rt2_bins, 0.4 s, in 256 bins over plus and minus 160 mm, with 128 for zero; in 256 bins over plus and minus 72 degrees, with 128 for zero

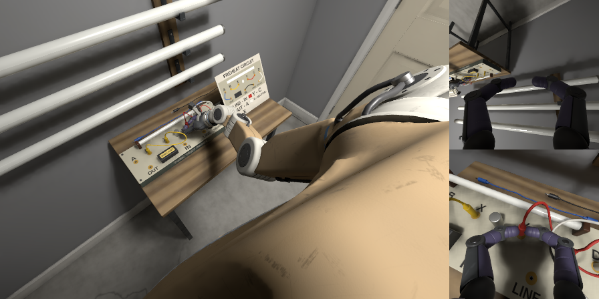R 585 -297 817, 73 27 -62, 37 -93 3, 6, tips 0 -15 131, 0 8 131. L 343 350 1010, 58 -27 -77, 42 91 0, 24, tips 0 21 130, 0 -20 130. Base. Head -42 56. Camera 68 -46 1445, 41 -38 -83, -67 -74 0

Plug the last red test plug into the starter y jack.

0 128 128 127 128 128 128 255 128 133 124 128 121 121 128 128 128 128 128 128 207 128 128 128 128 128 128 128 128 128 128 128
